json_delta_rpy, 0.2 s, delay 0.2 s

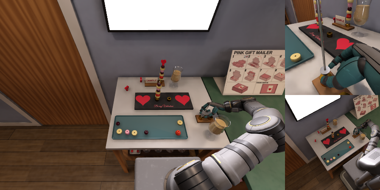R 414 -207 50, -36 61 -71, 86 51 0, 12, tips 13 23 105, 13 57 105, 5 37 62. Base. Head -1 50. Camera 17 157 696, 65 -1 -76, -1 -100 0

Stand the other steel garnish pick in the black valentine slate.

{"arm": {"position": {"x": -0.2, "y": 0.1, "z": -0.4}, "grip": 0.03, "thumb": {"thumb_x": 0.1, "thumb_y": 2.7, "thumb_z": -0.5}, "index": {"index_x": 0.1, "index_y": -2.1, "index_z": -0.4}}}
